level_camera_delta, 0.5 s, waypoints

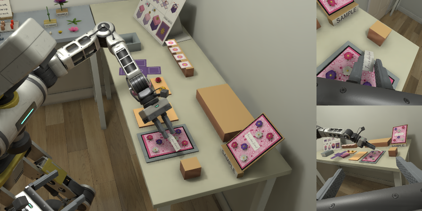R -250 749 533, 66 7 75, 75 2 -66, 110. L 40 846 838, 51 66 -55, -73 -1 -68, 24. Base. Camera 929, 0 65 76, 100 0 0

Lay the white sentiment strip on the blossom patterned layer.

R500500500 L491511545501543499499 B500500500
